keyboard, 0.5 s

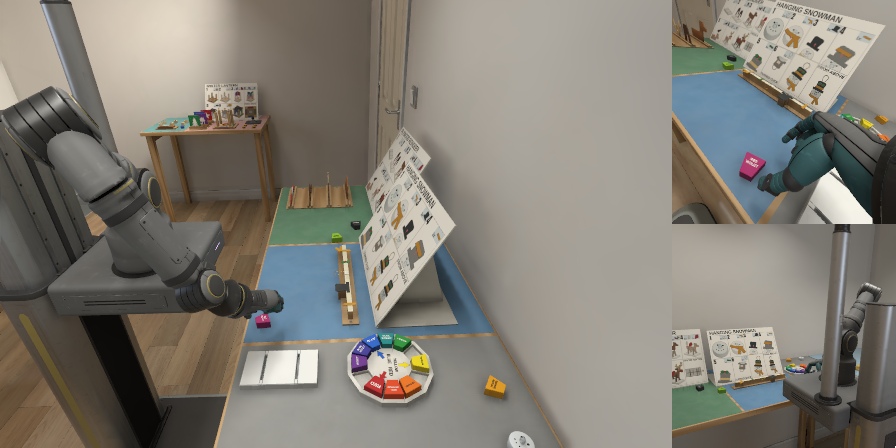R -170 540 610, -17 88 44, 95 1 33, 37, tips 12 6 105, 12 73 106, 5 37 62. Base. Camera 1386, -1 47 88, 100 2 0

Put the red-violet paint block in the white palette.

> a3 f4 w3 q1 l1
